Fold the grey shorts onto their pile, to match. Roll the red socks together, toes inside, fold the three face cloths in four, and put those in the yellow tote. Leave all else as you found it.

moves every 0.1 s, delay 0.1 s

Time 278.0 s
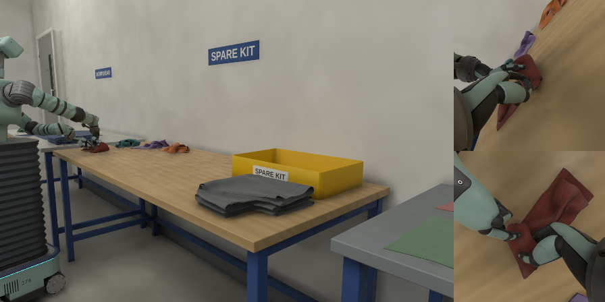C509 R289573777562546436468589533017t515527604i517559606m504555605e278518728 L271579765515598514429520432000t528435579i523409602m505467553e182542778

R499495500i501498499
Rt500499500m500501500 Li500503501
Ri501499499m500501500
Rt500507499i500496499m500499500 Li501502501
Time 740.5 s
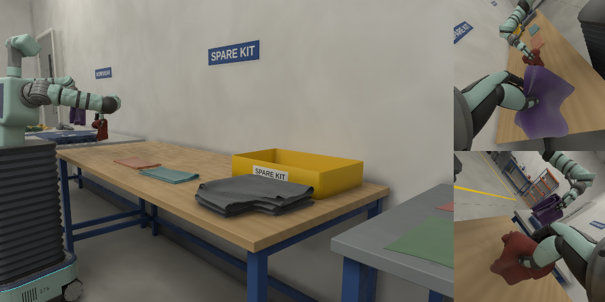C509 R297535766480597514421475557016t510522604i518551605m503551606e343504679 L242512813500600500412500547005t516464604i517442605m502450609e158473794

R524481482499513499500
R525482481499514499500
R525484480499514499500
R524486478498514500500
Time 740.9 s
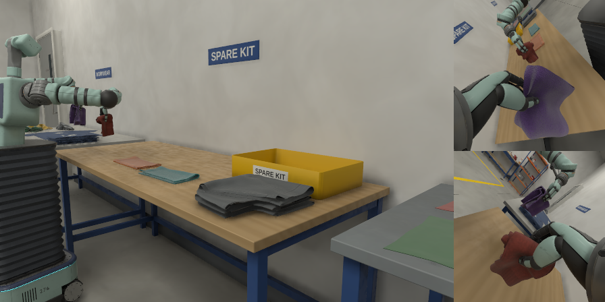C509 R306528759485597517433477571015t509522604i518550605m503551606e348496667 L242512813500600500412500547005t516464604i517442605m502450609e158473794

R523489477499513500500
R521491477499513500500
R521492477499513500500
R521493476500513500500
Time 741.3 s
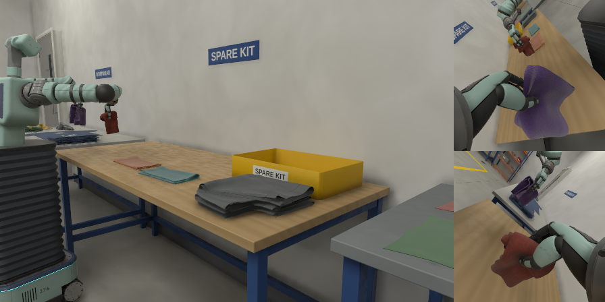C509 R318523749489598518451479585015t509523604i518550605m503551606e350489652 L242512813500600500412500547005t516464604i517442605m502450609e158473794

R521494475500513500500
R521494475500513500500
R521494474500513500500
R521495474499513500500
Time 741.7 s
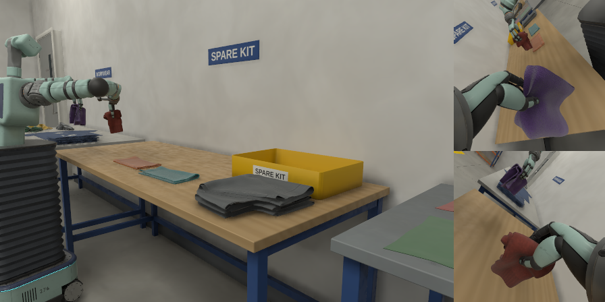C509 R328521738493598521469478593015t508523604i518550605m503551606e348483637 L242512813500600500412500547005t516464604i517442605m502450609e158473794

R522495473499513500500
R522495472500513500500
R522496472500513500500
R521497472499513500500
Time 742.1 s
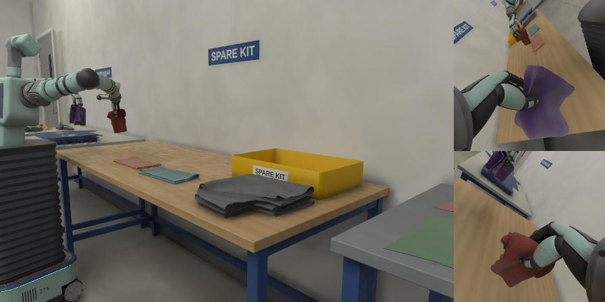C509 R338520726497598521488478597015t508523604i518550605m503551606e343474624 L243512813500600500412500547005t516464604i517442605m502450609e158473794

R517498476499510500500
R512499483500507500500
R506499491500504499500
hold
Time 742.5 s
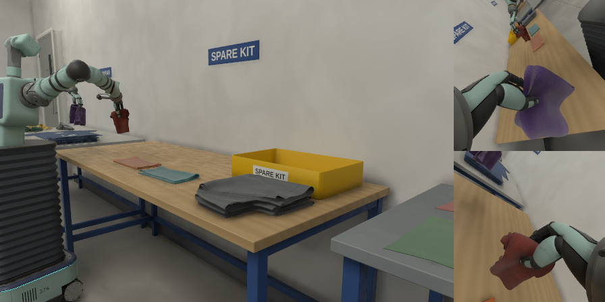C509 R345519718500598521500479598015t508523604i518550605m503551606e336466615 L242512813500600500412500547005t516464604i517442605m502450609e158473794

R500498499
R500498499500501500500
R499498499
hold
